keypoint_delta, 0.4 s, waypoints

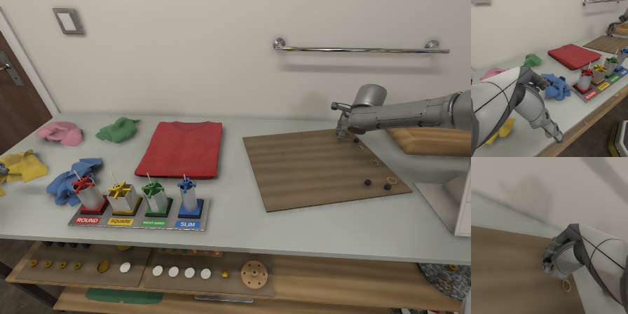R 416 489 724, -3 100 5, 37 -3 93, 9, tips 16 37 134, 25 62 135, 7 63 135, -11 46 61. L -623 390 353, 48 87 -15, -30 0 -95, 104, tips 9 10 133, 25 -112 135, 7 -113 135, -11 -113 131. Base. Head -15 40. Camera 537, 0 64 77, 100 0 0

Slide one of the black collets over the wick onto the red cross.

R419472469501499508494500492t500509498i500495498m500494497r500499501 L500500500498500499498501499 B500500500
